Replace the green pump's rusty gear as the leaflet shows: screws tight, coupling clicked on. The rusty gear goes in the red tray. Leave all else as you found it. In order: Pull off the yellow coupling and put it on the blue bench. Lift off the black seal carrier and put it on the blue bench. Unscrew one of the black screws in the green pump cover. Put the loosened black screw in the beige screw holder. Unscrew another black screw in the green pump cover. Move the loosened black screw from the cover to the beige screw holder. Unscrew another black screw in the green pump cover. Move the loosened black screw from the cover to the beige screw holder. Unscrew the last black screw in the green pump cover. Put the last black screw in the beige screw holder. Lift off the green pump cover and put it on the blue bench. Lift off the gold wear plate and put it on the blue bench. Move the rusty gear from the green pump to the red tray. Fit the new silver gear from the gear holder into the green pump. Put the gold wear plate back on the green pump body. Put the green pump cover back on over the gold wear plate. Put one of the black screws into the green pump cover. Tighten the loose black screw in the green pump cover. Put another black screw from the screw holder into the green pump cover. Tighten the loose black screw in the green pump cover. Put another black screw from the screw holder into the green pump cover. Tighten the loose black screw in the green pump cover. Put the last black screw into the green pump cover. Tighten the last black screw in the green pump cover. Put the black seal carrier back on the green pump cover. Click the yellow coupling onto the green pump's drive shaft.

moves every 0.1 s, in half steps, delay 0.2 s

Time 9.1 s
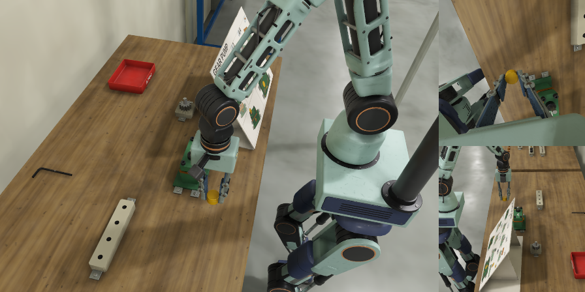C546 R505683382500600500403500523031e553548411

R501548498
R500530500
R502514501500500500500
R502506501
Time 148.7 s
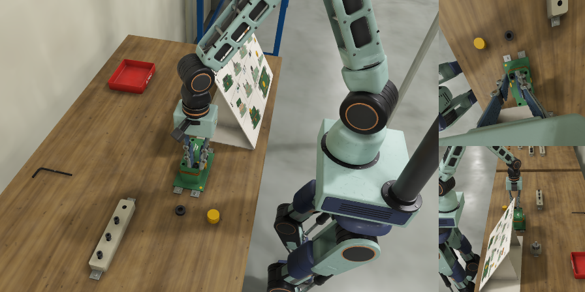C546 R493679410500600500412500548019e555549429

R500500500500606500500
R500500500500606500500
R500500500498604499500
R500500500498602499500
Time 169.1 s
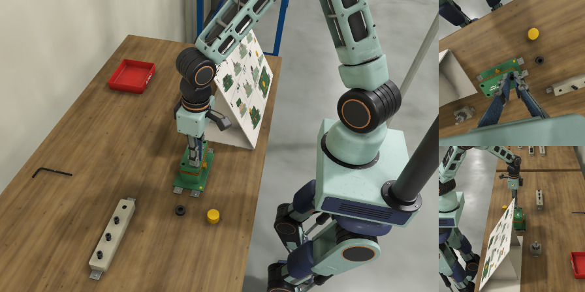C546 R494673411500600500460500408012e558552443

R485460491498532499500
R472468485501536498500
R460478478501538498500
R454490475500538500500
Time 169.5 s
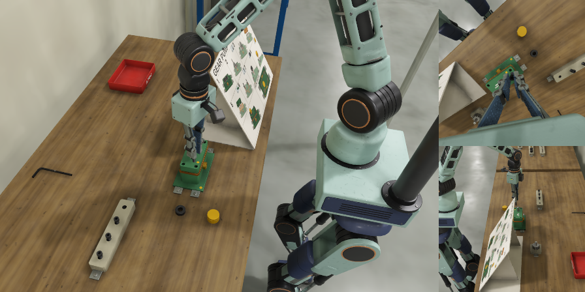C546 R490663409500600500436500423012e559549439

R454496475500538500500
R453498474499538502500
R453500474499538502500
R453500474499538502500
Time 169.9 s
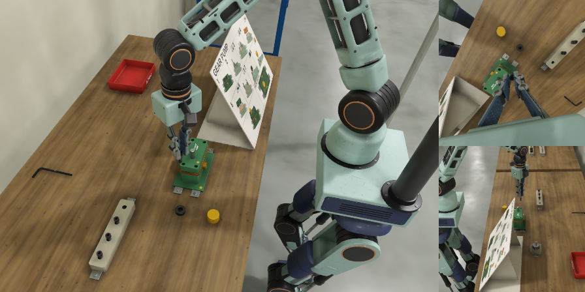C546 R481662404501600500419501442012e551553436

R453500474502538501500
R453500474502536501500
R454500472499536502500
R454502475499538502500
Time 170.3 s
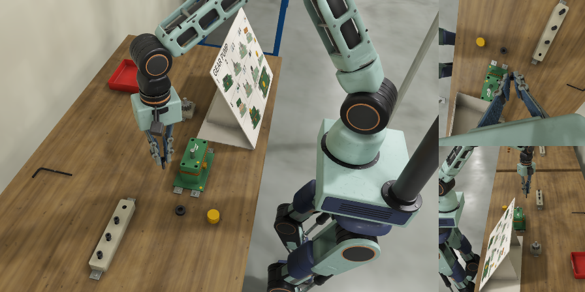C546 R469662397501600500404501471012e542557431

R454504475499538502500
R453506474500538500500
R454512475500538500500
R458522477499538502500
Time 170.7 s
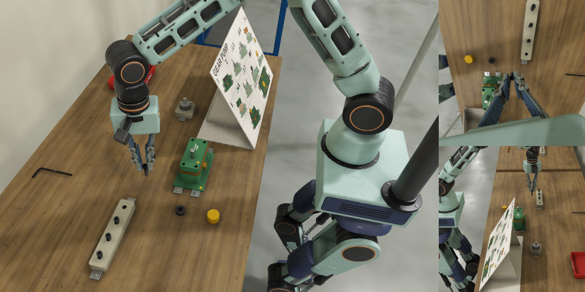C546 R460663392501600500400501496012e534562426

R462528477499538502500e466532482
R467534480499538502500
R472542485501538503500
R480546490502538501500
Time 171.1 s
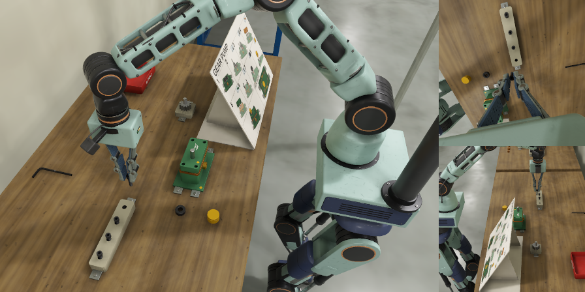C546 R451668387501600500403501526012e526570421

R488548493500536500500
R493544496499532502500
R497534498499524502500
R500520500500512500500
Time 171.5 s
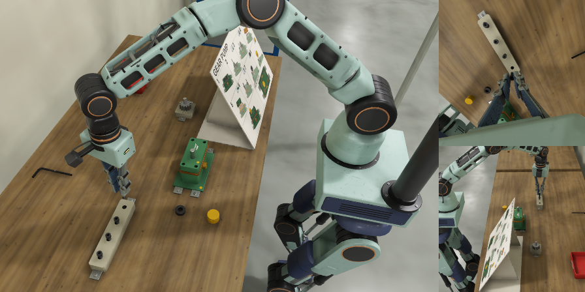C546 R447678385501600500414500552012e521575417

hold
hold
R500500500
hold
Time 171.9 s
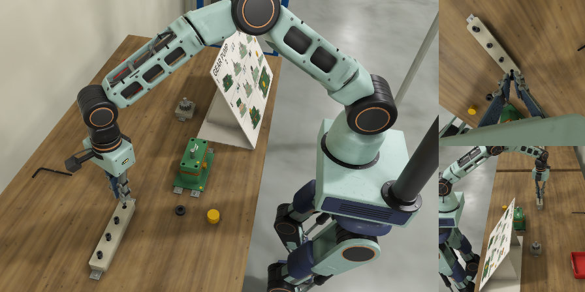C546 R447682385500600500419500558012e521576417

hold
R502504501
R502510501
R500512500
R500512500
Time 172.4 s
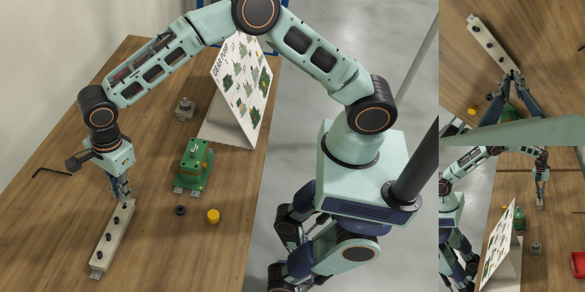C546 R447683385500600500419500558012e520576417

R500510500
R500510500
R500514500
R500520500
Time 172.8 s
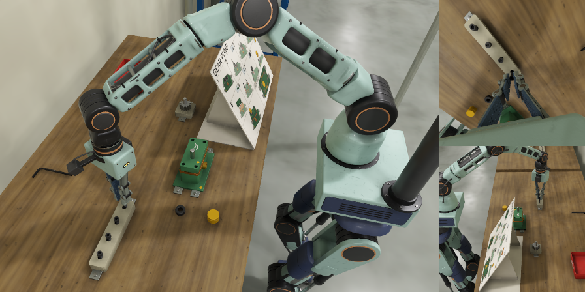C546 R447684385500600500419500558012e520577417

R500524500
R500502500
hold
hold
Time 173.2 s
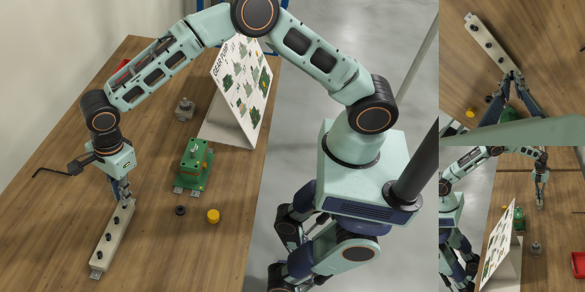C546 R447684385500600500419500558012e520577417

hold
hold
hold
R500504500
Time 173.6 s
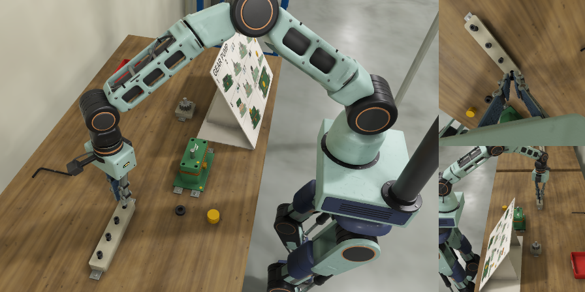C546 R447684385500600500419500558012e520577417

R500508500
R502514501
R502518501
R502524501
R498502499500500500500
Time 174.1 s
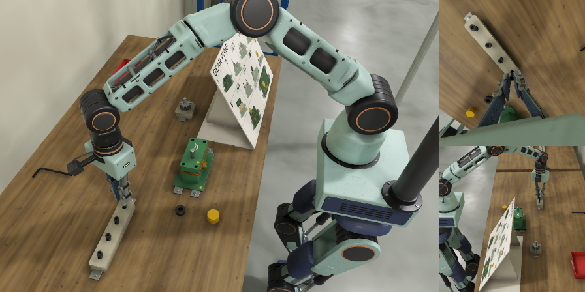C546 R447684385500600500419500558012e520577417

R500502500
hold
hold
hold
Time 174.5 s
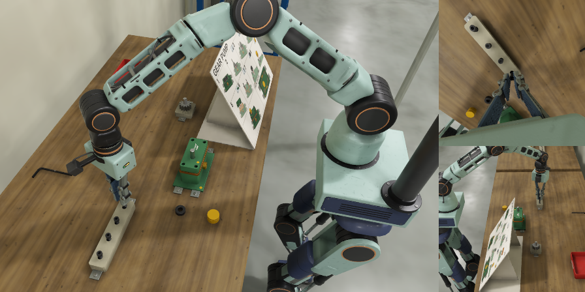C546 R447684385499600500419499558012e520576417

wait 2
R502500501
R502496501
R500496500
R498496496
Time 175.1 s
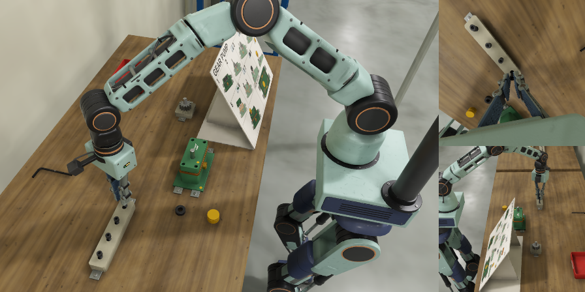C546 R447684385500600500419500558012e520576417

R498502496
R498508499
R500510500
R500512500
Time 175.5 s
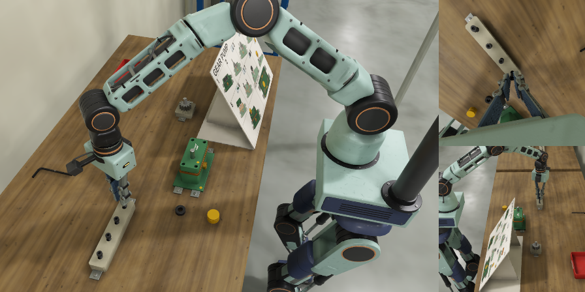C546 R447685385499600500419499558012e520577416

R502516501
R502516501
R500510500
R500512500
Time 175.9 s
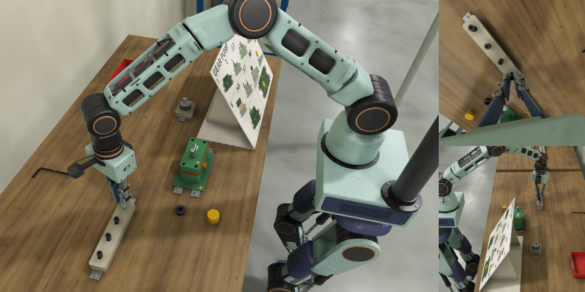C546 R447687385499600500419499558012e519578416

R500512500
R500510500
R501510498
hold
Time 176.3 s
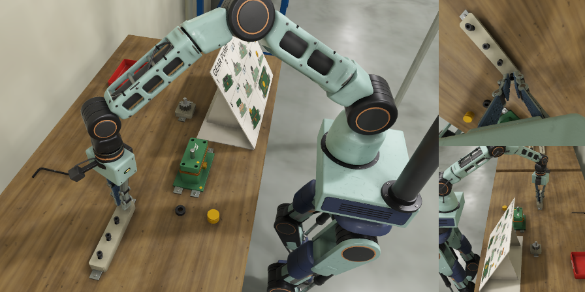C546 R447690385499600500419500558012e518579416

hold
R500504500498500499540
R500504500498500499540
R500502500500500500540
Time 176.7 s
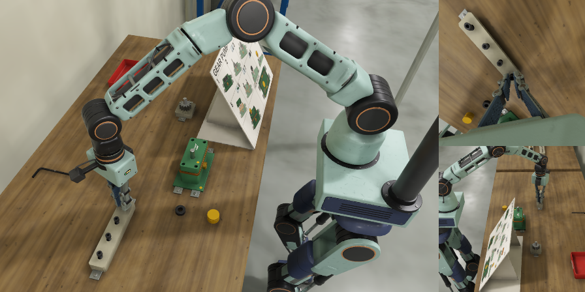C546 R447690385500600500419500558017e518579416

R500498500500500500540
R500498500500500500533
hold
hold
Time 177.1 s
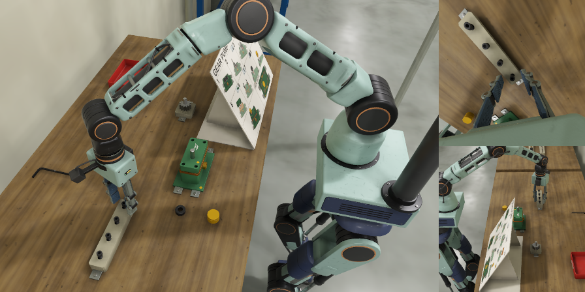C546 R447690385500600500419500558063e518579416

hold
R500498500
R500490500500498500500
R502472501500496500500
R506438506500492500500
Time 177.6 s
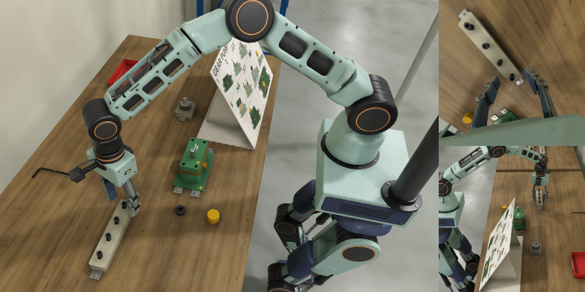C546 R447689385500600500418500557068e518579416

R515416514500486500500
R534420530501484498500
R552438545501484498500
R567464559500484500500
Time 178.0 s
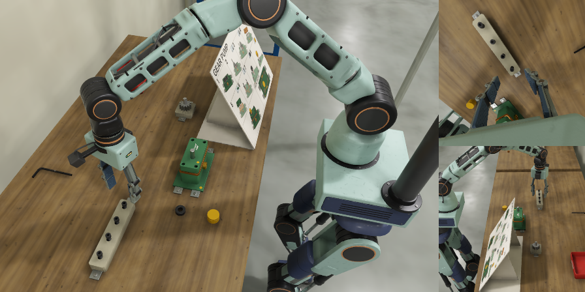C546 R451674388500600500414500550068e526570419

R576484564500484500500
R576496567501484498500
R576500567499484497500
R578502568499486497500
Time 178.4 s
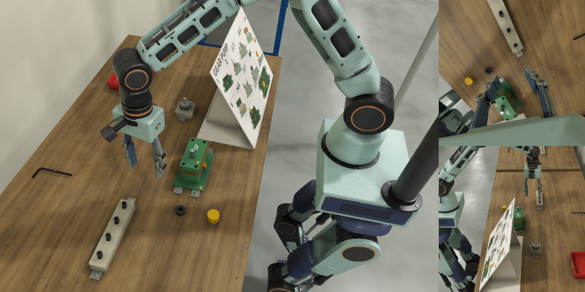C546 R467669402499600500408499539068e540557427

R576500567501486498500
R573502565502484497500
R566502556501486498500
R552504545501490498500
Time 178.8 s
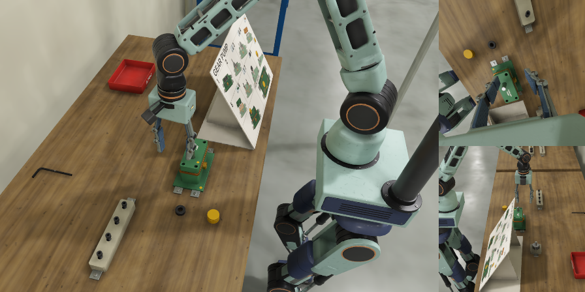C546 R484669416499600500404499528068e555549432

R535506531501494498500
R515504514501496498500
hold
R500500500
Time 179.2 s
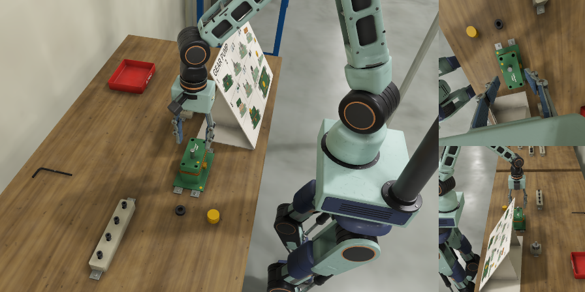C546 R492670423499600500403499522068e561546432

hold
hold
R500530500
R500558500e464522525
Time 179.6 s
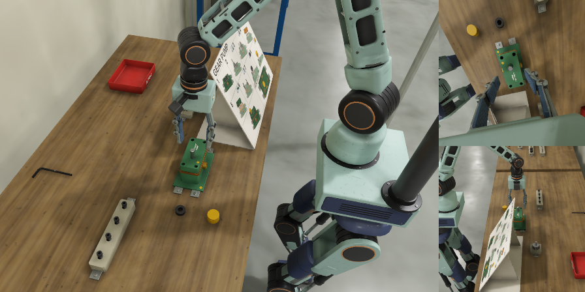C546 R492670423500600500403500522068e561547432

R499560502498500499500e464524525
R499544502e473518514
R501522498
R501506498
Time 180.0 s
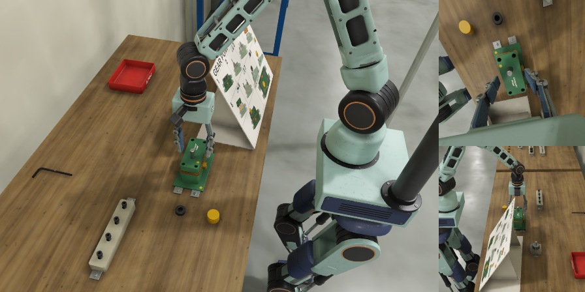C546 R492682423501600500403501522068e554551437

hold
hold
R500500500500500500460
R500500500500500500460
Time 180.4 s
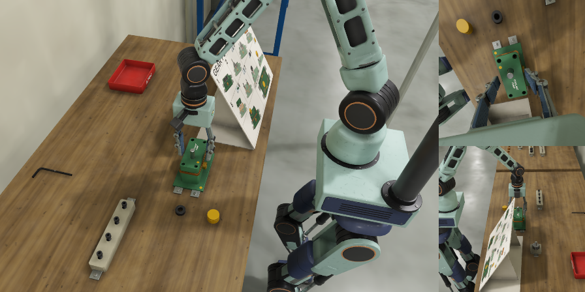C546 R492682423500600500403500522068e553551437

R500500500500500500460
R500500500500500500460
R503500499500500500490
R503500499500500500490
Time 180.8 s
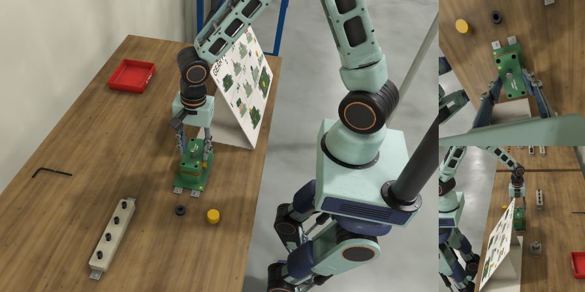C546 R492682423500600500403500522053e553551436

R502498501500500500490
R502482501
R502462501
R502448501
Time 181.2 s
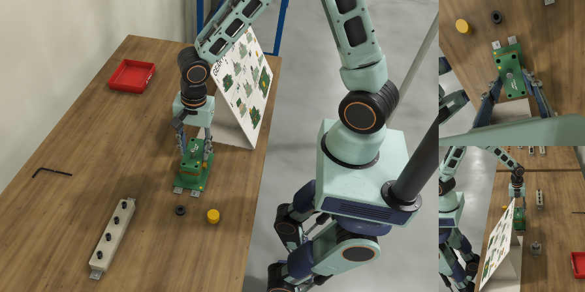C546 R492682423500600500403500522053e554551436

R502442501
R502444501
R495450501
R465458507
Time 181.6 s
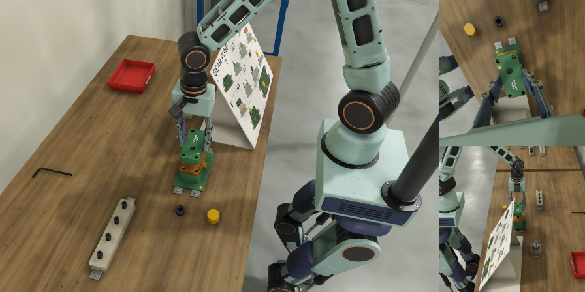C546 R492671423500600500403500522053e561547433

R432468513
R409488520
R402510520
R421546515
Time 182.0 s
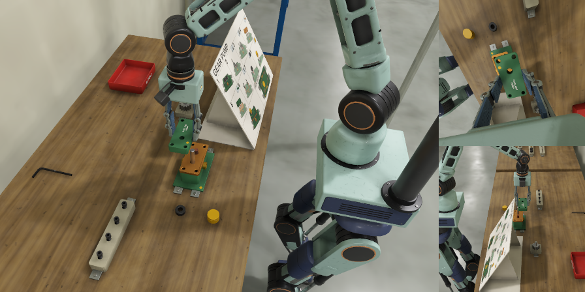C546 R476665427501600500403501522053e554551436

R444578511
R469594505
R485594502
R495584501
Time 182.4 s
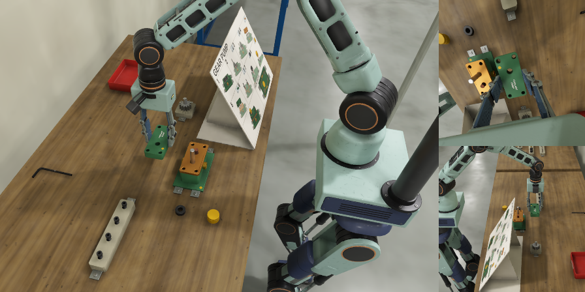C546 R466680429501600500403501522053e539563441

R498564499
R501540498
R501520498
R501504498
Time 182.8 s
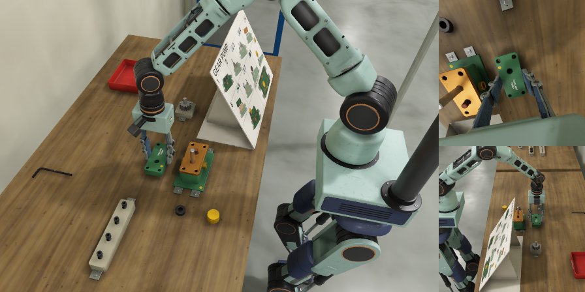C546 R465697429500600500402500522053e532571442

hold
hold
R500496500
hold
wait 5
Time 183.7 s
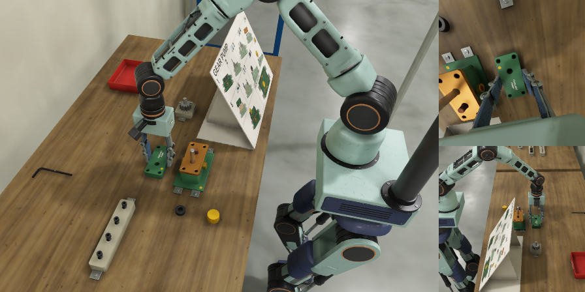C546 R465697429500600500403500522053e531571442

hold
R500500500500500500518
hold
hold
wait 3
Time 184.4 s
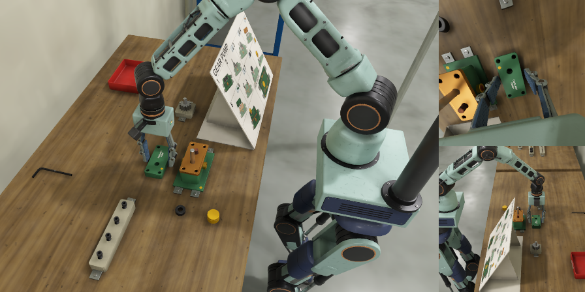C546 R465697429500600500402500522071e531571442

R502496501
R503484499
R503464499
R503438499
R508416498
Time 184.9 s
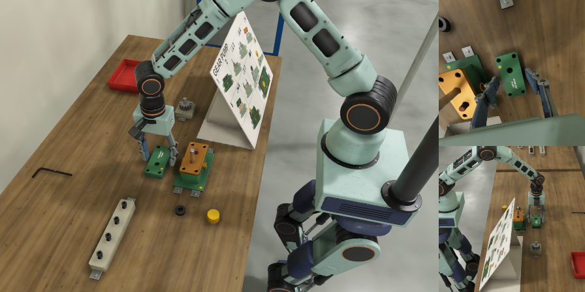C546 R465694429500600500403500522071e533569442

R521410496
R536416494
R558436488
R575460484
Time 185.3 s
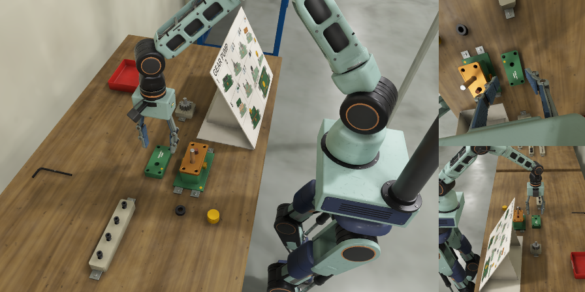C546 R469674428499600500402499522071e544558439

R580480483
R577496485
R561506488
R543508491
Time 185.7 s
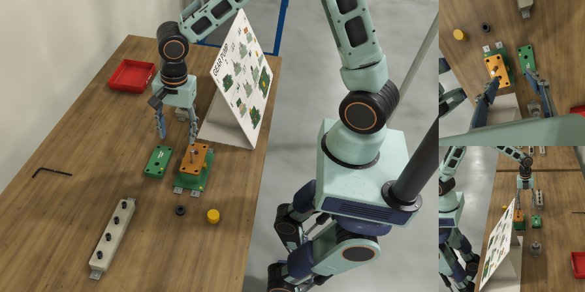C546 R484669425499600500403499522071e558548434

hold
R505500499
hold
hold
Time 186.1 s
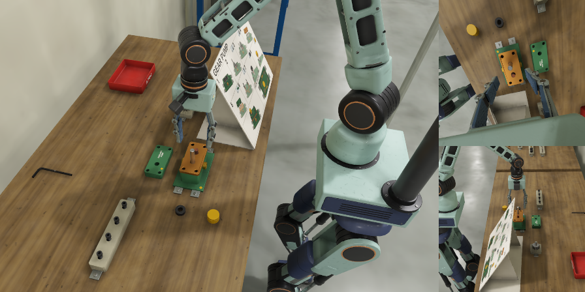C546 R492670423500600500403500522071e561546432

R500524500
R498548499
R498558499
R501556498
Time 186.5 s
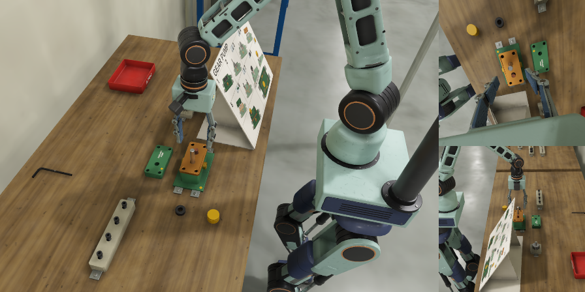C546 R492675423500600500403500522071e558548434

R503546499
R500532500
R500516500
hold
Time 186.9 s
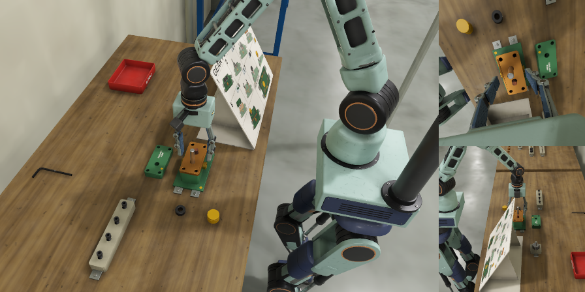C546 R492684423500600500403500522071e552552436

hold
hold
R500500500500500500460
R500500500500500500460
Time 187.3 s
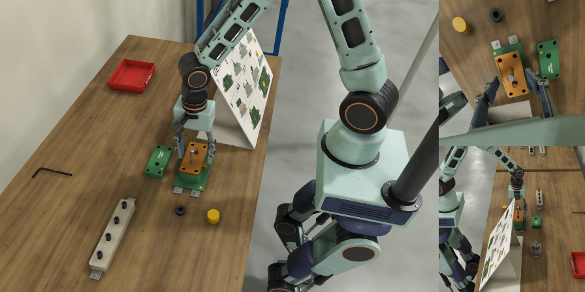C546 R492686423500600500403500522071e551552436

R500500500500500500460
R500500500500500500460
R503500499500500500490
R503500499500500500490
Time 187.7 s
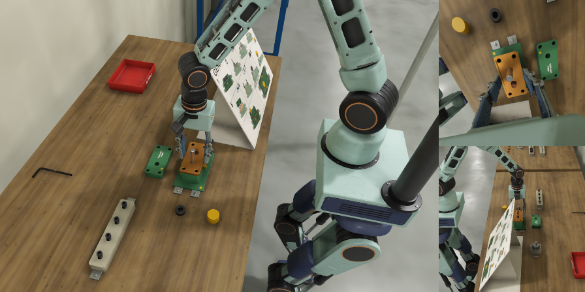C546 R492686423500600500403500522058e551552436

R503496499500500500490
R503478499
R503458499
R503446499
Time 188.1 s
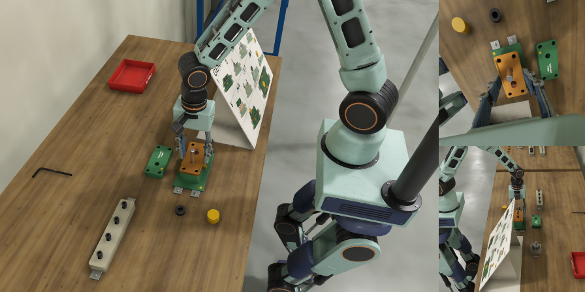C546 R492685423499600500403499522058e553551435

R502446501
R500444500
R504446498
R530456481
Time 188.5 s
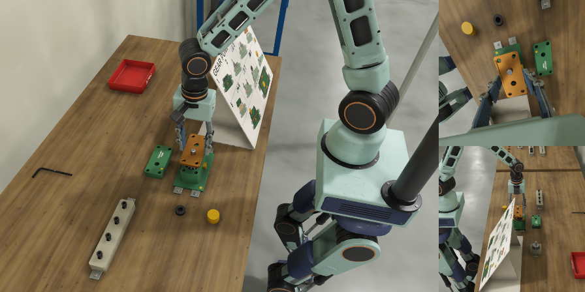C546 R492674423500600500403500522058e560547433

R559470463
R582486449501500498500
R587504445
R570542453
